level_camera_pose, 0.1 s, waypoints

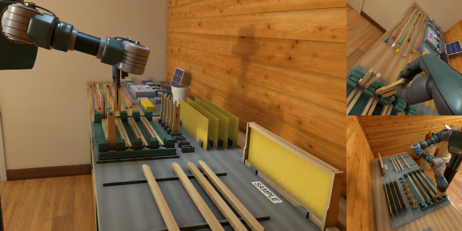R -250 261 1516, 0 100 5, -26 -5 96, 4, tips 15 36 124, 24 55 125, 6 55 125, -10 42 56, -22 42 51. Base. Camera 1323, 1 25 97, 100 -3 0
R438565629500600505474495596004t500500500i500500500m500500500r500500500l500500500 B500500500

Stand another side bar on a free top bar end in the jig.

R437566629500600505474496596000t502516495i498492497m499492496r500499501l501499501
